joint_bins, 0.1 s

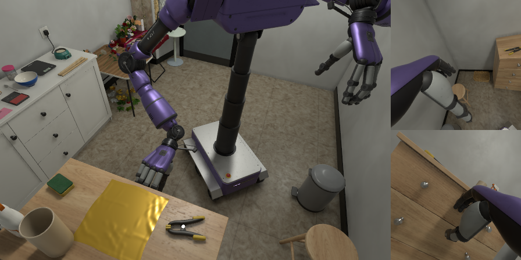R joints -25 40 -19 95 -63 -64 121, 494 -752 29, 46 -47 -75, 53 -54 66, 94, tips 26 22 218, 37 142 219, 7 143 220, -22 143 213, -48 146 191. L joints 78 33 -68 129 57 -90 83, 600 38 564, -7 -23 -97, -98 18 2, 168, tips 26 19 216, 37 -182 218, 7 -183 219, -22 -184 213, -49 -181 180. Torso joints 727. Camera 1113 -851 1118, -63 31 -72, 41 91 4

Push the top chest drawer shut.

123 127 128 133 126 124 127 155 128 128 128 128 128 128 128 128 128 128 128 128 128 128 128 128 128 128 128 128 128 128 255 128 128 128 128 128 128 128 128 128 128 128 128 128 128 128 128
